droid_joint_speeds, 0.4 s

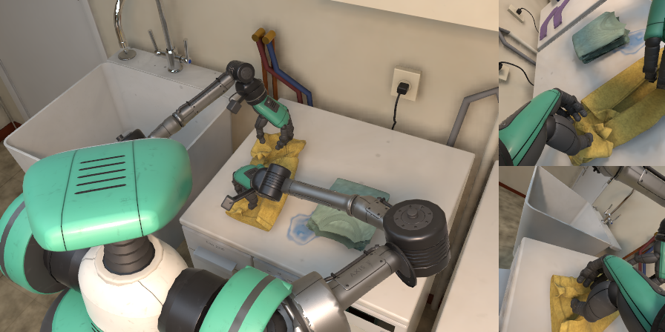R joints 106 35 -110 116 -121 33 -139, 448 60 899, 9 13 -99, 52 84 16, 29, tips 15 25 124, 21 69 125, 4 69 125, -13 70 122, -28 71 110. L joints 79 14 -47 49 72 -87 -52, 636 91 920, -4 17 -99, -21 96 17, 29, tips 15 -25 124, 21 -69 125, 4 -69 125, -13 -70 122, -28 -72 110. Torso joints 230. Base. Camera -197 -417 1831, 57 40 -71, 50 -86 -9

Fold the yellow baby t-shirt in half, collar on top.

[0.10, -0.03, 0.10, 0.05, 0.06, 0.39, 0.35, 0.67, 0.000, 0.000, 0.000, 0.000, 0.000, 0.000, 0.000, 0.000, 0.000, 0.000, 0.002, 0.000, 0.000, 0.003, 0.000, -0.06, 0.18, 0.06, 0.24, 0.13, 0.04, 0.15, 0.67, 0.000, 0.000, 0.000, 0.000, 0.000, 0.000, 0.000, 0.000, 0.000, 0.000, -0.002, 0.000, 0.000, 0.000, 0.000, 0.002, 0.000, 0.000, 0.000]
